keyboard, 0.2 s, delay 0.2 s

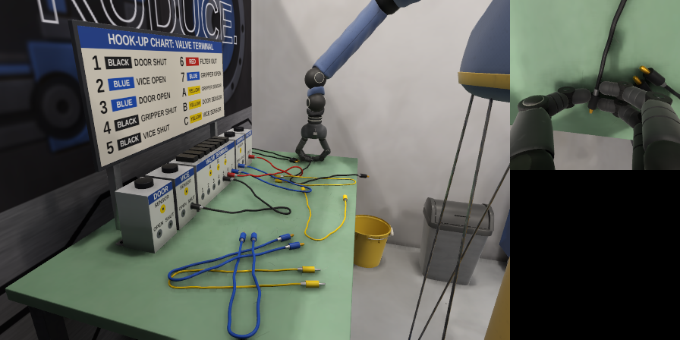R 257 434 1348, 1 100 7, -98 -1 18, 11, tips 0 -18 159, 15 16 160, -15 15 161. Base. Camera 1287, 0 33 94, 100 0 0

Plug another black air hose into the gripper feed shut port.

> x1 index 0 -1 0
